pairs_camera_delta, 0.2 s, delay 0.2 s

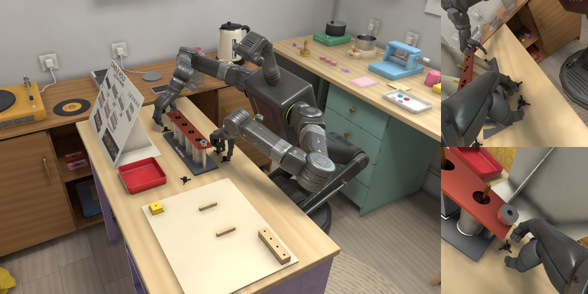R -233 -112 1628, 0 82 57, -80 34 -49, 40, tips 15 19 124, 24 75 125, 7 75 126, -10 40 65, -22 39 59. L 18 20 1444, 0 83 56, 49 49 -72, 40, tips 15 -19 124, 24 -74 126, 6 -74 125, -10 -41 66, -22 -39 59. Base. Camera 878, 0 -82 -57

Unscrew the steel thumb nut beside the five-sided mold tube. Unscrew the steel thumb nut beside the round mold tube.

R: position x=+8 y=-56 z=-51 rotation rx=-0.1 ry=+8.6 rz=+5.8 grip=+1 thumb thumb_x=+0 thumb_y=+0 thumb_z=+0 index index_x=+0 index_y=+0 index_z=+0 middle middle_x=+0 middle_y=+0 middle_z=+0 ring ring_x=+0 ring_y=+0 ring_z=+0 little little_x=+1 little_y=+0 little_z=-1 | L: position x=-14 y=-45 z=-45 rotation rx=+0.5 ry=-7.1 rz=-4.5 grip=+1 thumb thumb_x=+0 thumb_y=+0 thumb_z=+0 index index_x=+0 index_y=+0 index_z=+0 middle middle_x=+0 middle_y=+0 middle_z=+0 ring ring_x=+0 ring_y=+0 ring_z=+0 little little_x=+0 little_y=+0 little_z=+0 | base forward=+0 left=+0 turn_left=+0.0
